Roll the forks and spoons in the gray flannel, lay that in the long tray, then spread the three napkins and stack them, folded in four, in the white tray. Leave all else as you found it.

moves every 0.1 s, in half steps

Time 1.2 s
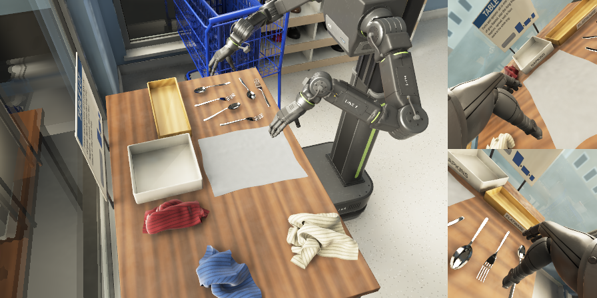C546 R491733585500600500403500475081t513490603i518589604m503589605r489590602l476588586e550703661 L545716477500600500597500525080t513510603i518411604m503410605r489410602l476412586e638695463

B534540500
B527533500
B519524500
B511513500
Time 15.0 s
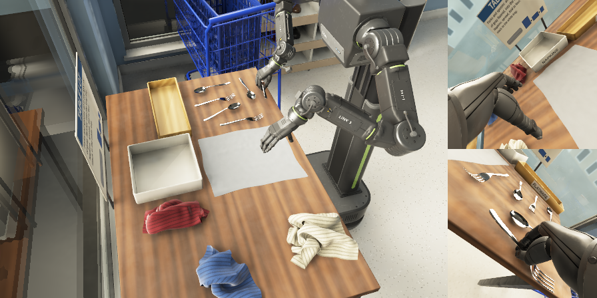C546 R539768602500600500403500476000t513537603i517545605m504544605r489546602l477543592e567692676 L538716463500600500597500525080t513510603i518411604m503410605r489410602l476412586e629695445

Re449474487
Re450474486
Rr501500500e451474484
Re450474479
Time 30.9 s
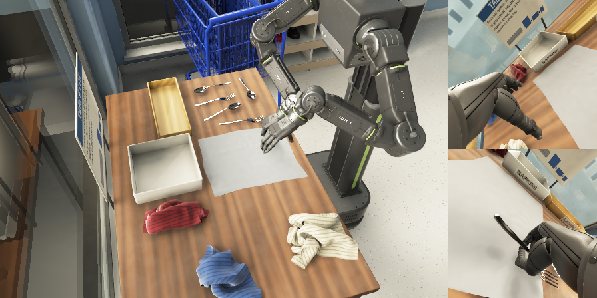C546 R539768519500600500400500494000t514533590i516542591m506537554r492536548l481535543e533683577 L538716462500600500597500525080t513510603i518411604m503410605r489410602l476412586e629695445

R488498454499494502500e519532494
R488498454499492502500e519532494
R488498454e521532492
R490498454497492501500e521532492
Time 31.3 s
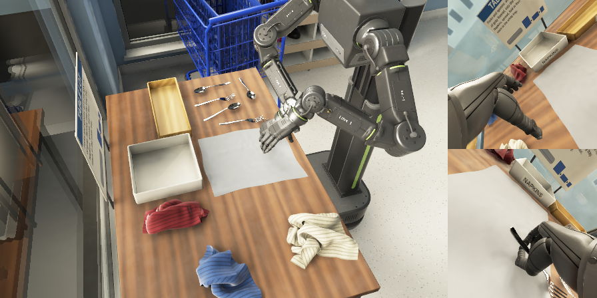C546 R537768511500600501401500490000t514533590i516542591m506537554r492536548l481535543e536688576 L538716462500600500597500525080t513510603i518411604m503410605r489410602l476412586e629695445

R494500456498490499500e523530493
R499500458498486499500e523532493
R504500461497484501500e521528492
R507500466499482502500e520524492
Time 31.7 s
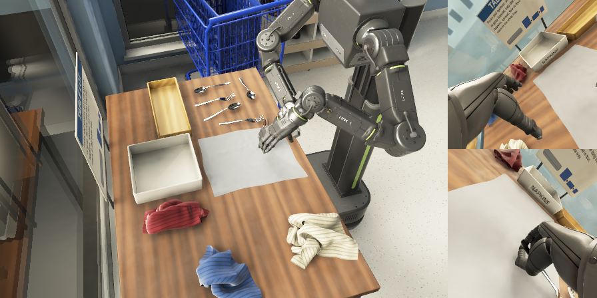C546 R536769503500600500401500483000t514533590i516542591m506537554r492536548l481535543e540693574 L538716462500600500597500525080t513510603i518411604m503410605r489410602l476412586e629695445

R508498471499484502500e517518493
R505498478499488502500e515514494
R505500485498492499500e511514497
Re508510501
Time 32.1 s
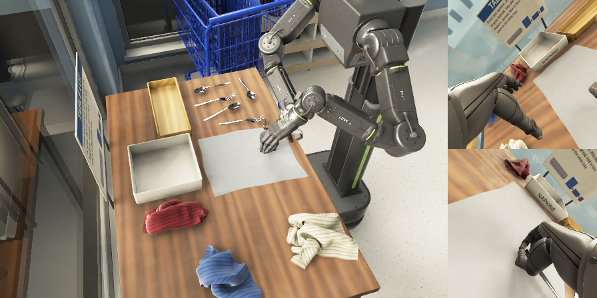C546 R537769499500600500403500476000t514533590i516542591m506537554r492536548l481535543e543696573 L538716462500600500597500525080t513510603i518411604m503410605r489410602l476412586e629695445

hold
hold
hold
hold
R501494503
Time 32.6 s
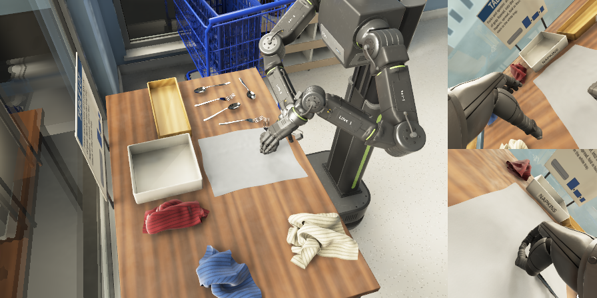C546 R537769498500600500403500475000t514533590i516542591m506537554r492536548l481535543e543696574 L538716462500600500597500525080t513510603i518411604m503410605r489410602l476412586e629695445

R501488504e500506506
R500478506e498510512
R497470508e494508517
R491462516500498500500e477488520
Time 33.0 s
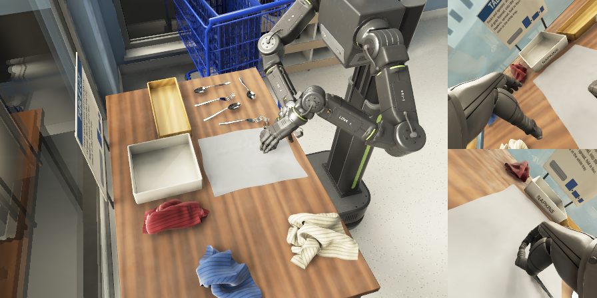C546 R537765499500600500403500475000t514533590i516542591m506537554r492536548l481535543e542697576 L538716462500600500597500525080t513510603i518411604m503410605r489410602l476412586e629695445

R482458528499494502500e462472525
R470460547499490502500e452472549
R460462565500486500500e448480573
R450466580500482500500e445476591
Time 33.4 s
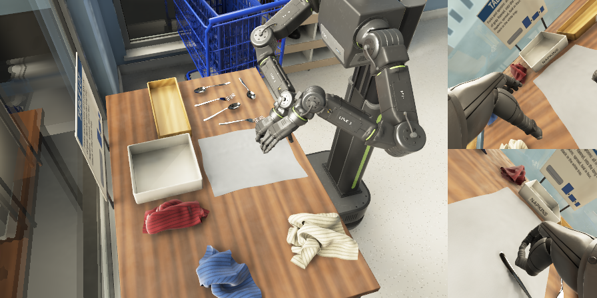C546 R531759507500600499405499469000t514533590i516542591m506537554r492536548l481535543e535694583 L538716462500600500597500525080t513510603i518411604m503410605r489410602l476412586e629695445

R443470591500480500500e443468601
R441472596500480500500e448460605
R438474598503480499500e455458609
R438472598503478499500e464456610
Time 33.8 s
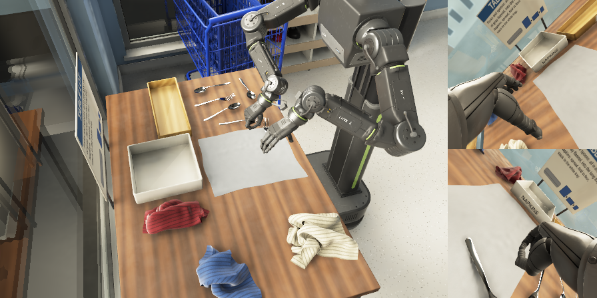C546 R521754522499600500409499458000t514533590i516542591m506537554r492536548l481535543e527688601 L538716462500600500597500525080t513510603i518411604m503410605r489410602l476412586e629695445

R440472598501478498500e472454611
R448474599500482500500e482458612
R460480601500488500500e495472610
R478488604500496500500
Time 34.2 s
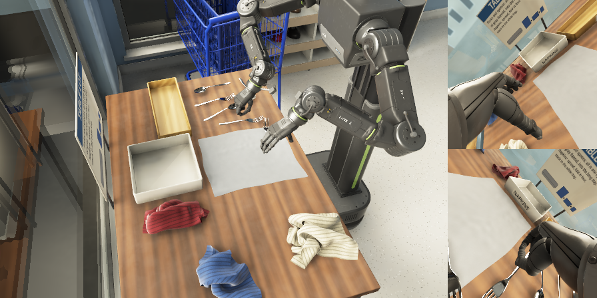C546 R513750538500600500414499449000t514533590i516542591m506537554r492536548l481535543e523681620 L538716463500600500597500525080t513510603i518411604m503410605r489410602l476412586e629695445

R493494605500504500500
R507500608500510500500
R517502609501514498500
R522504611501516498500e529492590
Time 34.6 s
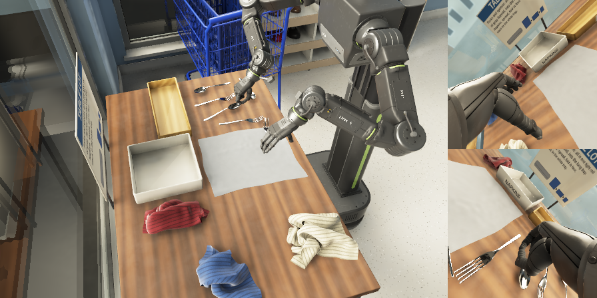C546 R514750556500600499411499454000t514533590i516542591m506537554r492536548l481535543e526680637 L538716463500600500597500525080t513510603i518411604m503410605r489410602l476412586e629695445

R522506611502516501500e534490589
R525506609502516501500e538488588
R524506607500516500500e545490587
R522506600501516498500e545488580
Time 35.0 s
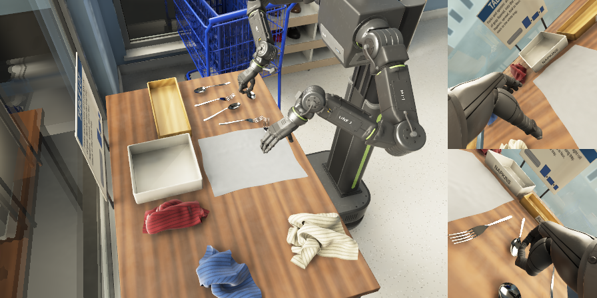C546 R518751574499600499407499462000t514533590i516542591m506537554r492536548l481535543e533679652 L538716463500600500597500525080t513510603i518411604m503410605r489410602l476412586e629695445

R519504589501514498500e544488569
R515504568503510499500e534488551
R511502548502506501500
R508502526500504500500
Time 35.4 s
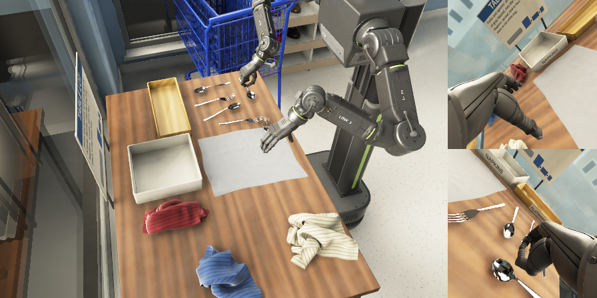C546 R520752585500600500405500468000t514533590i516542591m506537554r492536548l481535543e539677662 L538716463500600500597500525080t513510603i518411604m503410605r489410602l476412586e629695445

hold
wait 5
R500500500
hold
hold
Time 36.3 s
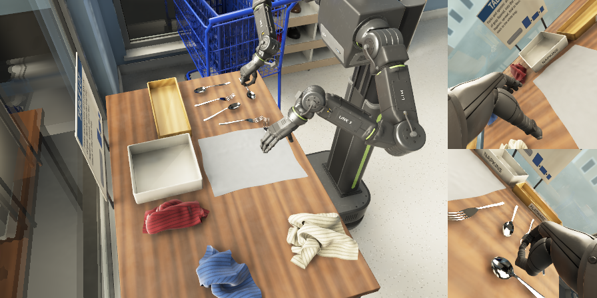C546 R520752586500600500405500468000t514533590i516542591m506537554r492536548l481535543e540677663 L538716463500600500597500525080t513510603i518411604m503410605r489410602l476412586e629695445

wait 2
Lr500501500
Li501500500m501500500r500517501l501507503
Li502500500r501544490l503531505
Lm502500500r502553464l506551489
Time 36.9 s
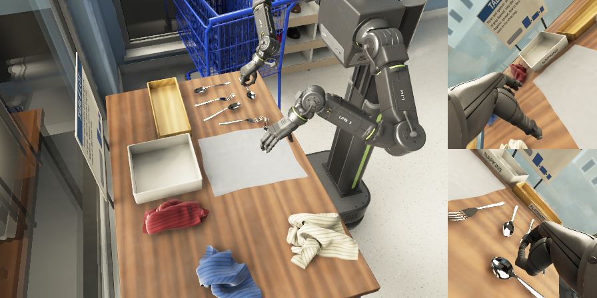C546 R520752586500600500405500468000t514533590i516542591m506537554r492536548l481535543e540677663 L538716463500600500597500525080t513510603i518411604m504410605r490421603l477417588e629695445

Lr502537457l505546464
Ll505522461
Ll501503476
Lr500500497l500500494
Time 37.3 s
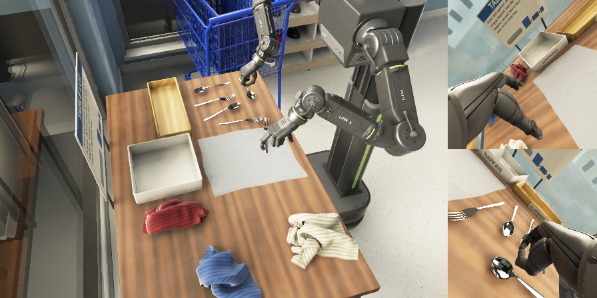C546 R520752586500600500405500468000t514533590i516542591m506537554r492536548l481535543e540677663 L538716463500600500597500525080t513511603i520411604m505410605r492467560l482467553e629695445

L501500503t500498501i500505501m500503500r500499496l500500497
L501504509t500492501i500511501m500508500r500499496e499496497
L500510519500502500500t500489501i500514501m500512500e497492495
L501520536500506500500t500488500i500512500m500512500e495482490
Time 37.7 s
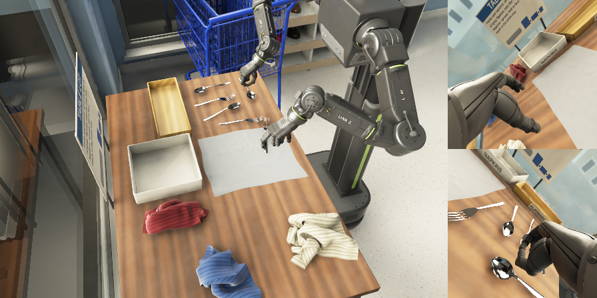C546 R520752586500600500405500468000t514533590i516542591m506537554r492536548l481535543e540677663 L538717464500600500597500525067t513502605i520424606m505420605r492466556l482467550e629695445

L500530551500510500500t500488500i500511500m500512500e491480489
L501540568500512500500t500488500i500511500m500512500e487484489
L501546578500512500500t500486500i500511500m500512500e478496497
L501550587502514501500t500488500i500512500m500512500e472508501
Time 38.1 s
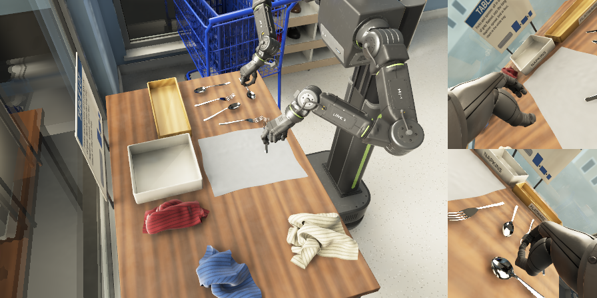C546 R520752586500600500405500468000t514533590i516542591m506537554r492536548l481535543e540677663 L538724475501600499598500518037t513486604i520437606m505435605r492466556l482467550e627692443

L500552590501514503500t500489500i500506500m500512500e468518508
L500554590501516503500t500492500i500506500m500505500e468536519
L500554590500514500500t500497500m500505500e467550529
L500554589500514500500t500497500e470562541
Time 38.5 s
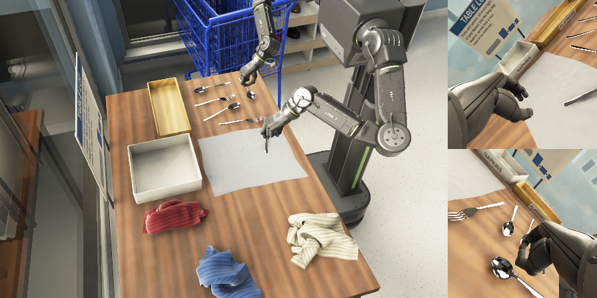C546 R520752586500600500405500468000t514533590i516542591m506537554r492536548l481535543e540677663 L538733490500600500600500510021t513478605i520445606m505444605r492466556l482467550e622697446

L500554590500514500500t500494499i500504499m500505499r500500499
L498554590502516501500t500499500i500501500m500501500r500499500
L500554590502516501500t499500500r500499500
L500552589502516501500t500501500r500500501
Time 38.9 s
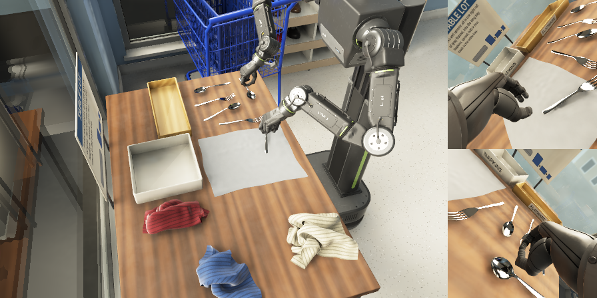C546 R520752586500600500405500468000t514533590i516542591m506537554r492536548l481535543e540677663 L537743505500600500600500501017t512476604i520446606m505446605r492466555l482467550e617708454

L501552587500514500500i500499500r500501500
L499550580500512500500
L500550570500510500500
L501546555
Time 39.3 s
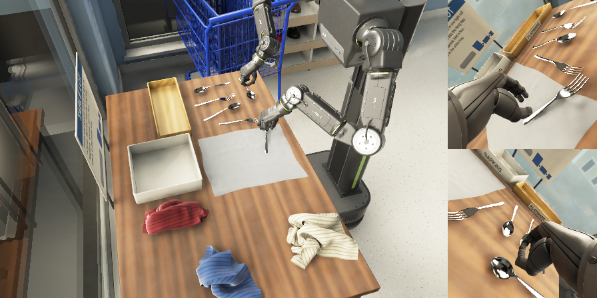C546 R520752586500600500405500468000t514533590i516542591m506537554r492536548l481535543e540677663 L537751518501600500600499494017t513475604i520445605m505446605r492467555l482467550e614716463

L501542542501504503500
L502538532
L502536526
L501532522
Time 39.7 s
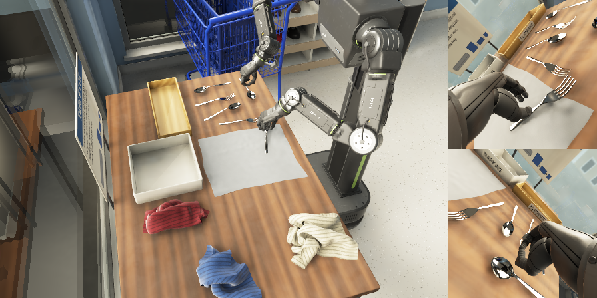C546 R520752586500600500405500468000t514533590i516542591m506537554r492536548l481535543e540677663 L537758524500600500600500493017t513475604i520445605m505446605r492467555l482467550e614720468

L502528520500500500500
L501520515
L501514509
L503508505
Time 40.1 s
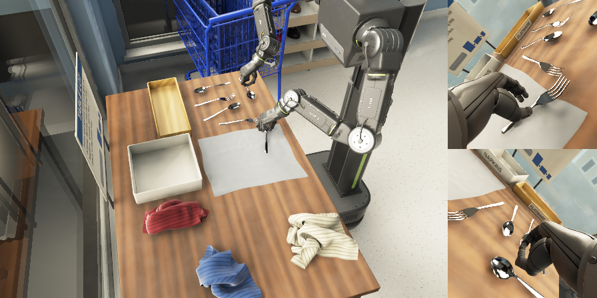C546 R520752586500600500405500468000t514533590i516542591m506537554r492536548l481535543e540677663 L537762526500600500600500493017t513475604i520445605m505446605r492467555l482467550e614722471

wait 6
L503498499
hold
hold
L503500499
L503504499
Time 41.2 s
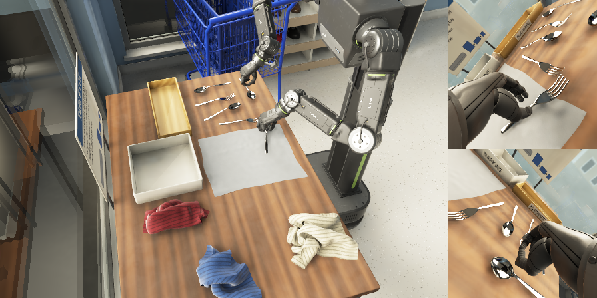C546 R520752586500600500405500468000t514533590i516542591m506537554r492536548l481535543e540677663 L537762526500600500600500493017t513475604i520445605m505446605r492467555l482467550e614722471

L503508499
L503512499
L502514501
L503516499
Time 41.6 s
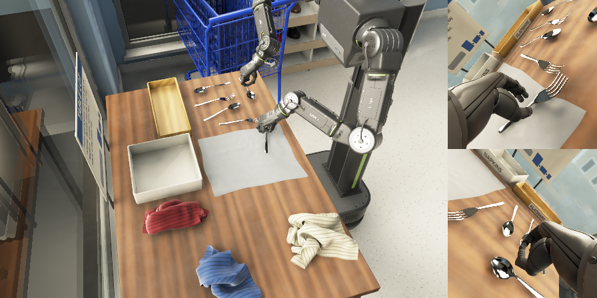C546 R520752586500600500405500468000t514533590i516542591m506537554r492536548l481535543e540677663 L537764526500600500600500493017t513475604i520445605m505446605r492467555l482467550e615722471

L503516499
L501516498
L500512500
L500510500
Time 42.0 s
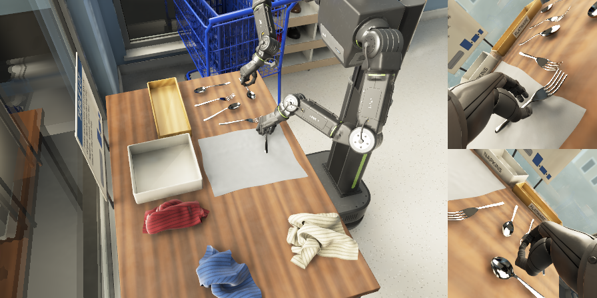C546 R520752586500600500405500468000t514533590i516542591m506537554r492536548l481535543e540677663 L537767526500600500600500493017t513475604i520445605m505446605r492467555l482467550e615722471

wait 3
L503498499
hold
hold
Lt500496500i500506500m500505500
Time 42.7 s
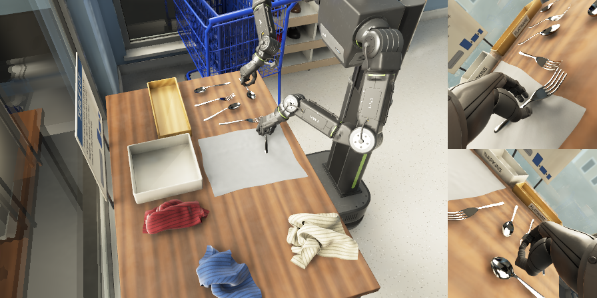C546 R520752586500600500405500468000t514533590i516542591m506537554r492536548l481535543e540677663 L537767526500600500600500493017t513475604i520445606m505446605r492467555l482467550e615723472

hold
Li500506500m500506500
Lt500497501i500506500m500506500
Lt500497501i500506500m500506500
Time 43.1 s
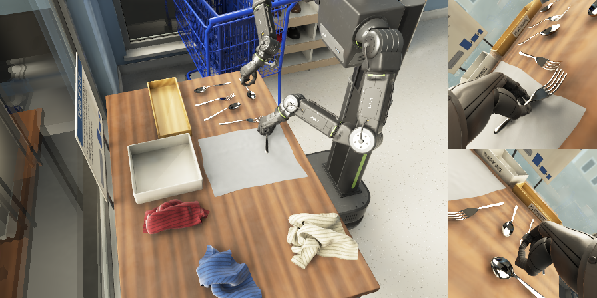C546 R520752586500600500405500468000t514533590i516542591m506537554r492536548l481535543e540677663 L537767526500600500600500493005t513471605i520453606m505453606r492467555l482467550e615723472

Lt500496500i500506499m500506499
Li500502499m500502499
Lt501491497i499503498m499502498r500499499l500500499
Lt501488496i499504499m499503498r500500497l500500498
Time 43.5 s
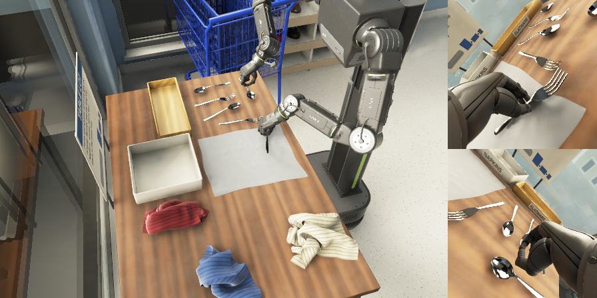C546 R520752586500600500405500468000t514533590i516542591m506537554r492536548l481535543e540677663 L537767526500600500600500493003t513470605i520455605m505454606r492466555l482467549e615723471

Lt501490496i499504498l501500498
Lt501490497i499507498m500506498l501500498
Lr500500498l501500498
Lr500500498l500500498
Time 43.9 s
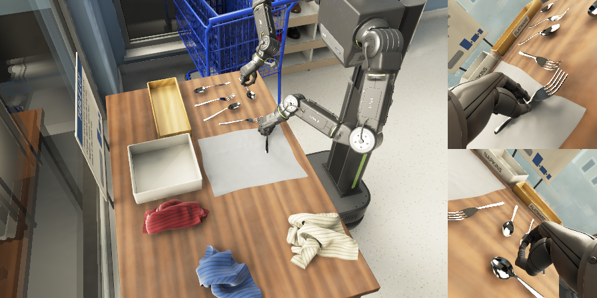C546 R520752586500600500405500468000t514533590i516542591m506537554r492536548l481535543e540677663 L537767526500600500600500493002t513470605i521456606m505455606r492467552l483467547e615723472

hold
Li498505498r500500498l500500498
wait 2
L502498501r500499498l500499499
L502496501
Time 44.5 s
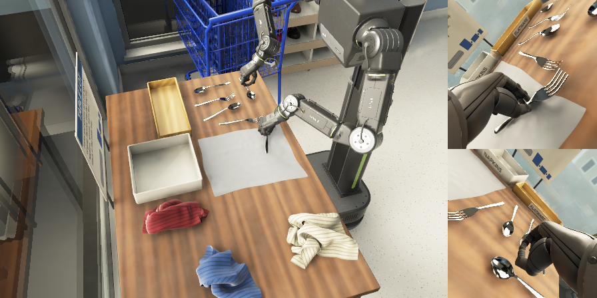C546 R520752586500600500405500468000t514533590i516542591m506537554r492536548l481535543e540677663 L537767526500600500600500493002t513470605i520456606m505455606r492467549l482467544e615723472

L503492499
L503488499
L503484499r499499499l500499499
L503484499t500495498
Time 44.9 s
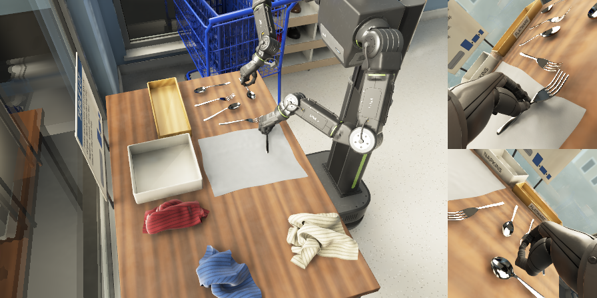C546 R520752586500600500405500468000t514533590i516542591m506537554r492536548l481535543e540677663 L537765526500600500600500493000t513465604i520458605m505458605r492466548l482466544e615722471

L503484499t500495498i499504499r500499500l500499500
L503484499t500494498m500503499r500499500
L503488499e492494491
L503490499r500499499l500500499e492494493
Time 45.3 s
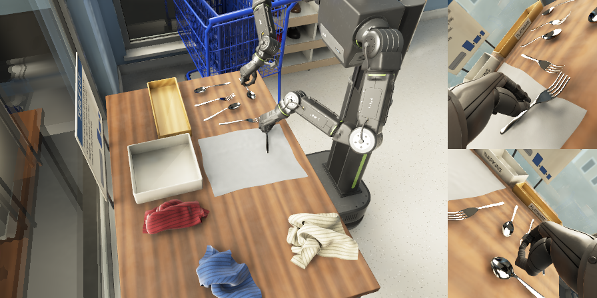C546 R520752586500600500405500468000t514533590i516542591m506537554r492536548l481535543e540677663 L537763526500600500600500493000t513465603i520458605m505459605r492464548l482465544e615722471

hold
Li499504499
hold
Lt501493498
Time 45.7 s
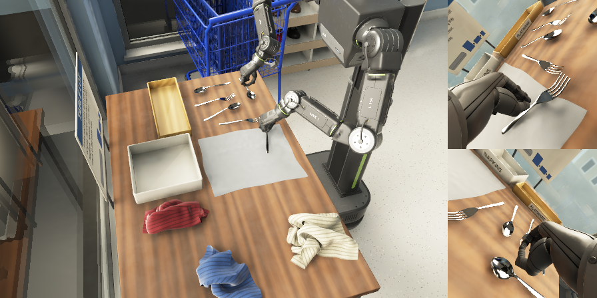C546 R520752586500600500405500468000t514533590i516542591m506537554r492536548l481535543e540677663 L537762525500600500600500493000t513465604i520458605m505459605r492464547l482465543e614721470

Li499505498m499503498
Li499504498
Lt501494498i499503499m500502499l500500501
L503500499t500501499i500496500m500496500r500502502l501502502
